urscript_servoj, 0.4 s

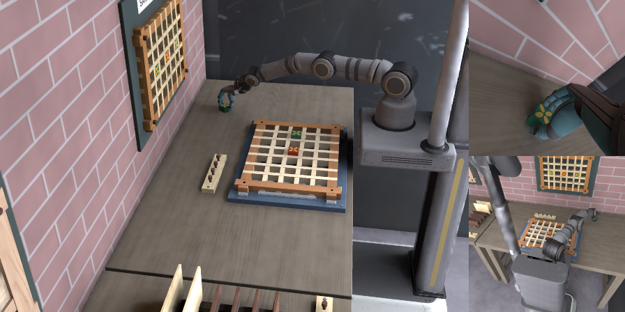R joints 19 82 -3 34 -15 18 34, 714 -239 3, 22 3 -98, 78 -61 16, 35, tips 13 14 104, 18 62 106, 4 61 105. Torso joints 587. Base. Camera 281 1778 1072, 16 -83 -54, -98 -18 -2
servoj([0.3337, 1.4337, -0.0460, 0.5899, -0.2553, 0.3212, 0.5934])
rq_move(146)
set_thumb([0.013, 0.014, 0.104])
set_index([0.018, 0.062, 0.106])
set_middle([0.004, 0.061, 0.105])
set_torso([0.587])
set_base([0.000, 0.000, 0.0000])

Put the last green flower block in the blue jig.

servoj([0.3328, 1.4361, -0.0466, 0.5873, -0.2553, 0.3218, 0.5944])
rq_move(203)
set_thumb([0.015, 0.041, 0.097])
set_index([0.017, 0.045, 0.101])
set_middle([0.004, 0.053, 0.103])
